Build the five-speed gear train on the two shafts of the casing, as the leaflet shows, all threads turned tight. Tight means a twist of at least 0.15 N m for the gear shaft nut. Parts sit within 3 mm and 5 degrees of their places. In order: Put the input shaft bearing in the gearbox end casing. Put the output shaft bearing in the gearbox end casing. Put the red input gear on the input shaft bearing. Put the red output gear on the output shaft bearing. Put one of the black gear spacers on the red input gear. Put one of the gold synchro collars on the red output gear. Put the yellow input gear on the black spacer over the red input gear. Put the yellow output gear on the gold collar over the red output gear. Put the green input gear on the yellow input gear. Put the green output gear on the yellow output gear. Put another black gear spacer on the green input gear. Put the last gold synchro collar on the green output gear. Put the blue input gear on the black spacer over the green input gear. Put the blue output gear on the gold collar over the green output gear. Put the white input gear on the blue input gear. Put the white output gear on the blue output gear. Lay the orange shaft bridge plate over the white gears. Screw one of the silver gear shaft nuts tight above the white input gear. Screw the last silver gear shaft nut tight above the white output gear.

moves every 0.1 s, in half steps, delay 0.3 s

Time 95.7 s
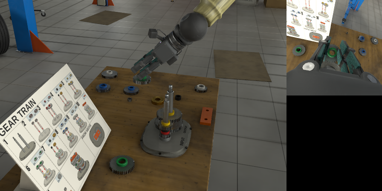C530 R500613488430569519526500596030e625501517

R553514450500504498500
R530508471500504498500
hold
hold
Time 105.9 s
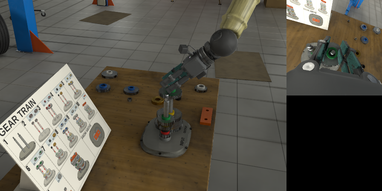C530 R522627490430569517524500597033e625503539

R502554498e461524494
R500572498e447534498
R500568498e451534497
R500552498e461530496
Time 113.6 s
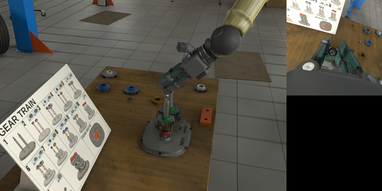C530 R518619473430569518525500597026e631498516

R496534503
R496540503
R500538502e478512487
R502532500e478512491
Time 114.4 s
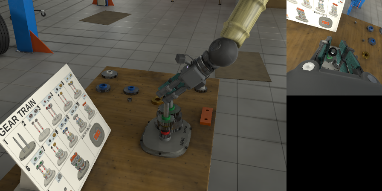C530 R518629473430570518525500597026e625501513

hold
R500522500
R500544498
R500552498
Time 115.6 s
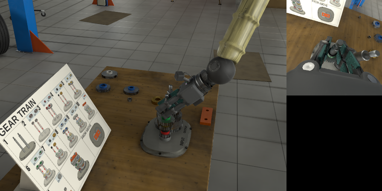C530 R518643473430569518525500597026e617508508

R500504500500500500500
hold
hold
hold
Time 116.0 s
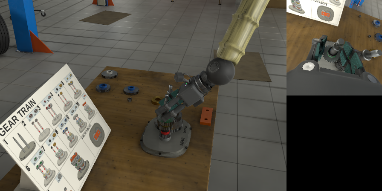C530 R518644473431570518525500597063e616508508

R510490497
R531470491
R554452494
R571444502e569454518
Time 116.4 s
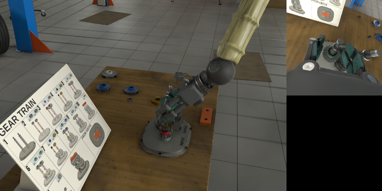C530 R518643473430569518525500597064e616508508

R572462526e562460536
R565492559e541474549
R551518584e519488560
R536530594e500498571
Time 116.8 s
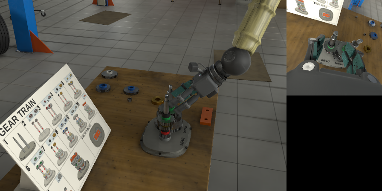C530 R530633473430569518525500597064e627501509

R524534596e489508578
R512534597e482516583
R496536600e478522586
R484536597e474528585
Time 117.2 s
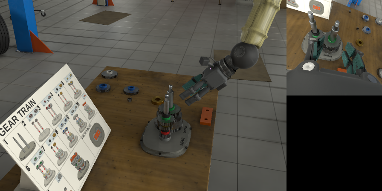C530 R540637491430569518525501597064e632497522

R471536593e471532581
R460532589e472534575
R452532586e472538569
R445530581e472538559
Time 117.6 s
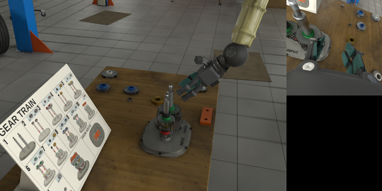C530 R539645512430570517525501597064e628502542

R438530578e469540553
R436528574e470540547
R441528567e473538540
R448522558e476534532
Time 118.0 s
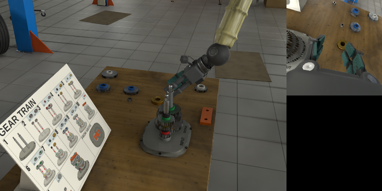C530 R528652530431570517525501597064e622510557

R465514537e485522522
R486504516e493510509
Re498502502
hold
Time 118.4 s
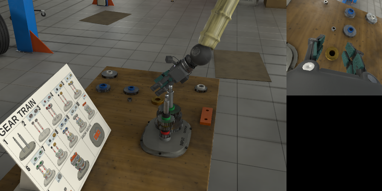C530 R516657544431570518525500597064e616518566

hold
hold
R500518498500502500511
R501536496
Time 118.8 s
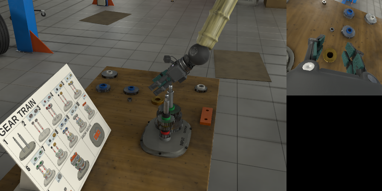C530 R515658545430570518525500597064e615519567

R500544498500500500500
R500540500
R502534498
R502530498
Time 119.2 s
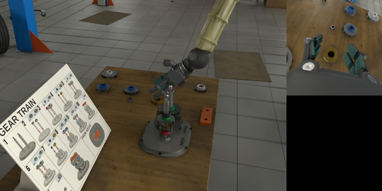C530 R515663544431570518526500597075e612521568

R500518498
R500506500
hold
hold
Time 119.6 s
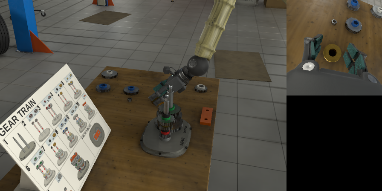C530 R515670544431570518526500597075e608528571

R500500500500500500469
hold
hold
hold
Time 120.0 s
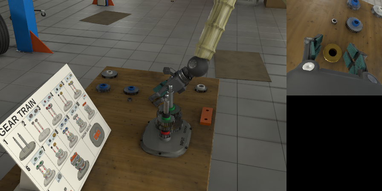C530 R515670544431570518526500597074e607528571

R500494498
R502468498
R501438494
R505414477500498500500
R508404458502496500500
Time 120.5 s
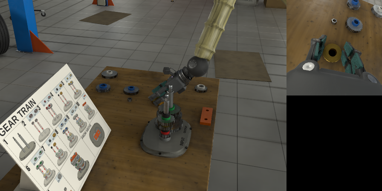C530 R515670544431570518526501597055e607528571

R510406446502494500500
R511408438500492500500
R513412435500492500500
R513414434500492500500e563442416
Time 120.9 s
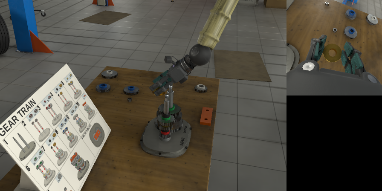C530 R516654540430570517524500597055e617515562

R512414428500492500500e563446408
R511418424500494500500e565450392
R513426419500492500500e562460382
R514438413500490500500
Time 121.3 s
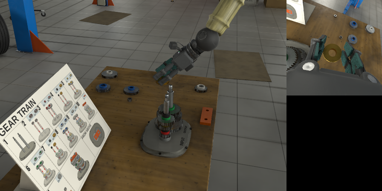C530 R518635527429570513518500598055e630501545

R513454405500490500500
R512476401500490500500
R509500410500490500500
R506514432500492500500
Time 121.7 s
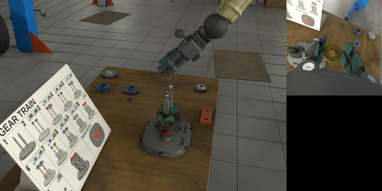C530 R521619509429570509512500599055e643492521

R503512463
R500504488
R502498498500498500500
R500498502
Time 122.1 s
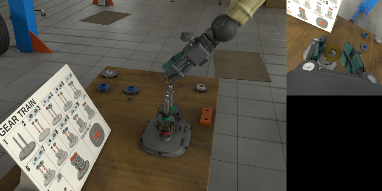C530 R523618491428570505506500600055e646492506

hold
hold
hold
R498516502
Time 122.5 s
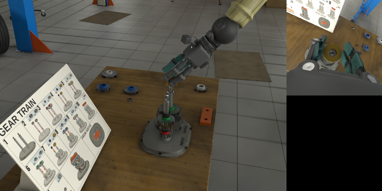C530 R523619489428570504505500600055e645492507

R497534507
R495542507
R498538502498500500500
R502530498
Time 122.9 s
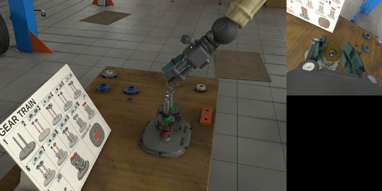C530 R523620489428570504505500600055e644493509

R504526497
R502516500
R500506500
hold
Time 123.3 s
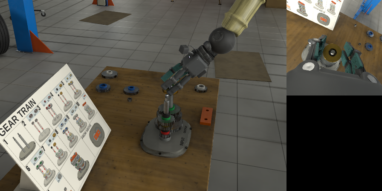C530 R522628490428570503505500600055e634496520

hold
R502520500
R502542500
R500552500
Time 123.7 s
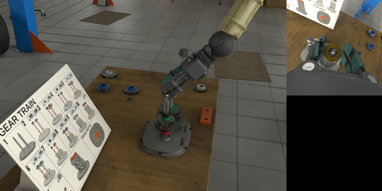C530 R522631490428570503505500600055e632498522

R498544500
R500532500
R500522500
R500512500
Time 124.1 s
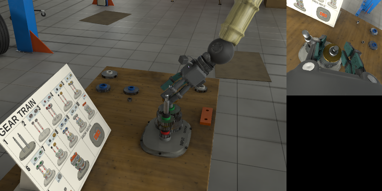C530 R522638490428570503505500600055e625502526

R502504500
hold
hold
R500506500500500500511
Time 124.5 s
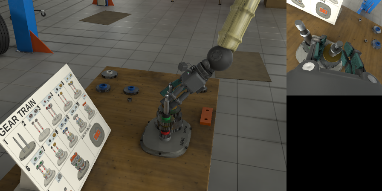C530 R522643490428570503505500600055e620505529

hold
hold
hold
R514486498
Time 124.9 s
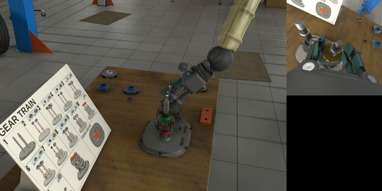C530 R522644490428569503505500600065e620505529

R534466497
R557444502
R570430508
R559436532500504500500
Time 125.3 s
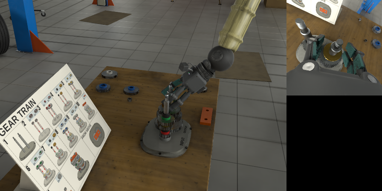C530 R524642490428569503505500600066e621505529

R536452568500508498500
R504478594500508498500
R474500603500508500500
R456518601502508500500
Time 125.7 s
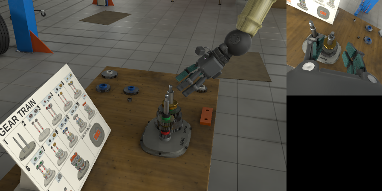C530 R536629494428569504506501600066e639494529

R445528593502508500500
R441532583500506500500
R437536582500506500500
R435540580500506500500
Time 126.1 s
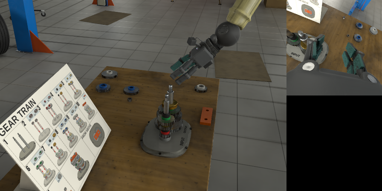C530 R531629516429570508512500599066e641495541

R432542576502506502500
R432540575502506502500
R432542577500506500500
R432542575500506500500
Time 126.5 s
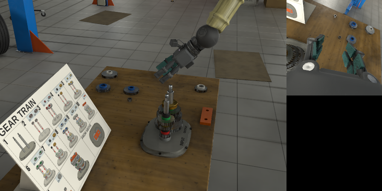C530 R517638533429570511516501599066e630503553

R434540574500506502500
R434540574500506502500
R432540577500506502500
R437538568500506502500
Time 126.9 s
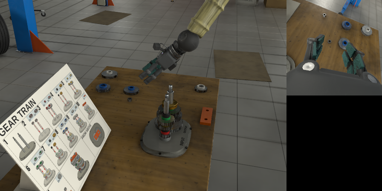C530 R502647550430570514520500598066e619513560

R448532558500506500500
R465520539
R484506514
hold
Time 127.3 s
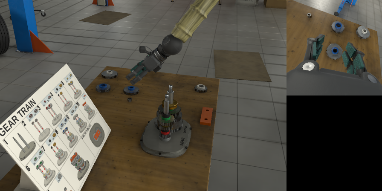C530 R488656566431570517524500597066e609524566

hold
hold
hold
R500520500500500502482
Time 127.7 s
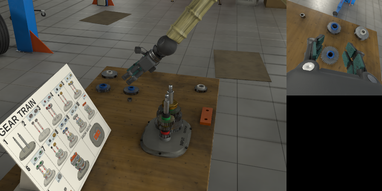C530 R485657569431570518525500597066e605528566

R502538500
R500548500
R500540500
R502522498
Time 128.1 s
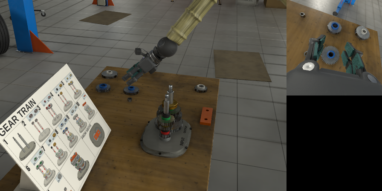C530 R485660569430569518525500597051e605529568

hold
hold
hold
hold
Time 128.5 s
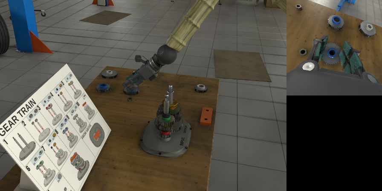C530 R485667569430569518525500597048e602535574

hold
R500500498500500500469
hold
hold
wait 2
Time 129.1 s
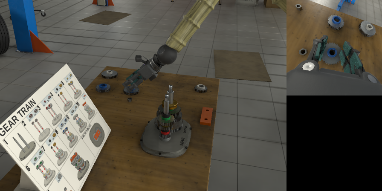C530 R485667569430569518525500597044e602535574

hold
R500490500
R500462498
R502432488
R512414458502502500500
R520416430502504500500
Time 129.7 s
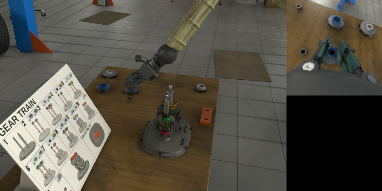C530 R485667569430569518525500597030e602535574

R524428412500504500500
R525438407500504500500
R525444407500504500500
R526440403500504500500
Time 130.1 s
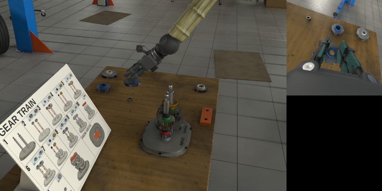C530 R487652561430569519526500597030e607522559

R526440403
R527442405500504500500
R525442407e549470347
R525440405500504500500e551472404
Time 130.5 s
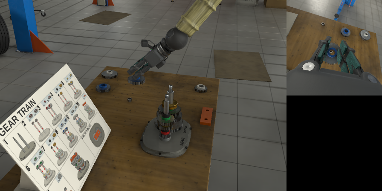C530 R493639542431569521529501596030e614510536

R529440405e549474461
R529446409500504498500e545474487
R531450405e541478490
R534454398500502500500e538482486
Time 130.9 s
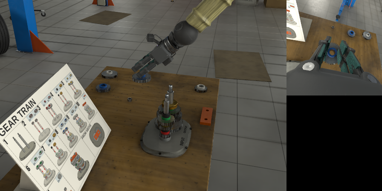C530 R498627522431569523532500595030e624503509

R538462398500502500500e537486476
R542472401500504500500e533490465
R546486400500504500500e530494455
R547498404500504500500e524498456
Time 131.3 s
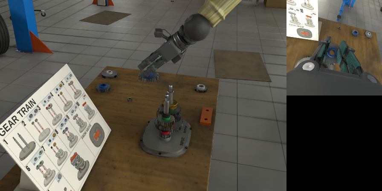C530 R504616501432570524534500594030e633498505

R545510421500504500500e506500485
R536514442e492502511
R518508473e488502518
R505502493498500500500
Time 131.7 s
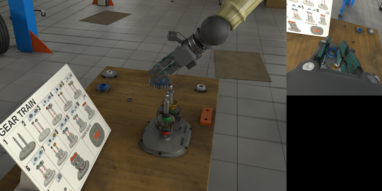C530 R514613480433569527537500593030e640496496

hold
hold
R499516504
R499532506e474512504
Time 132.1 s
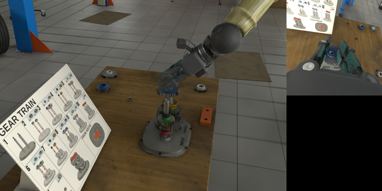C530 R518615473433569527538500592030e639497497

R499538504e464514519
R498534502e469514511
R500530500
R502526498
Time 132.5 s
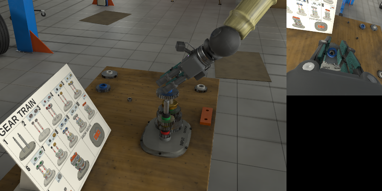C530 R518619473433569527538500592030e636498497

R502516500
hold
hold
hold
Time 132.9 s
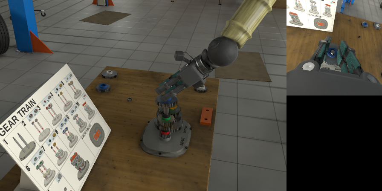C530 R518626474433569527538500592030e631500496

R502520498e477510511
R502542500e458520520
R500546500e463520509
R502532500
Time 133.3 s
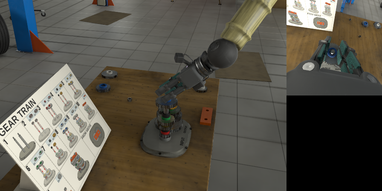C530 R518627474433569527538500592030e631501496

R502512500
hold
hold
R500504500500500498525
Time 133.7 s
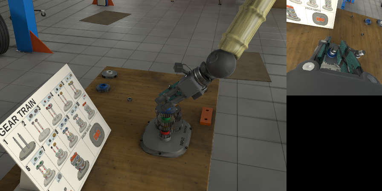C530 R518635474433569527538500593030e624504497

hold
hold
hold
hold
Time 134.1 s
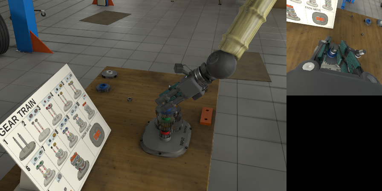C530 R518635474433569527538500593031e624504497

hold
R512490496
R533470487
R547442487
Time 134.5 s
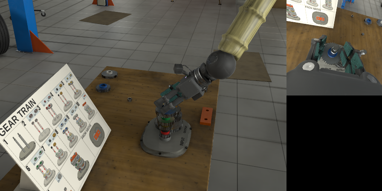C530 R518636474434570527538500593054e624505497

R546420495e564460537
R520424523500502500500e549466558
R480440557e518482570
R449460580
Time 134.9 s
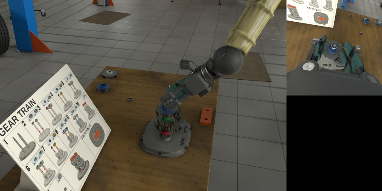C530 R524629472434569527538500592055e631500498

R438476586
R436488588500502500500e472510561
R436500588e468516555
R436514590e462522548
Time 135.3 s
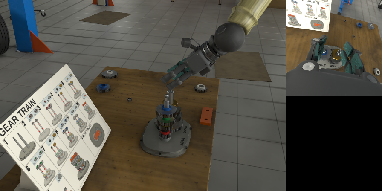C530 R521616482434570528539500592055e636496512

R438524586e460524542
R437530584500502502500e455528539
R439536582e453532535
R439542582e450536533
